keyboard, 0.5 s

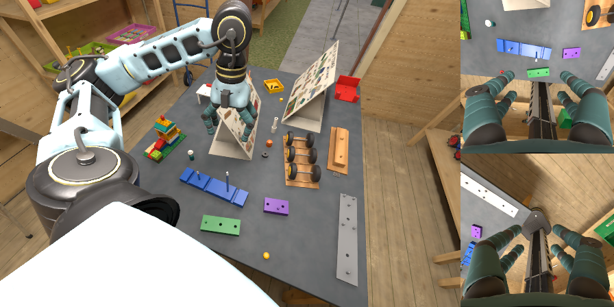R 424 345 -47, -8 100 -2, 25 0 -97, 46, tips 19 -31 131, 19 31 131, -19 31 131, -19 -31 131. L -2 340 348, -2 100 -8, 96 0 -27, 69, tips 19 43 131, 19 -43 131, -19 -43 131, -19 43 131. Base. Head 43 52. Camera 1472, 0 78 62, 100 0 0

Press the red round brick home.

esc
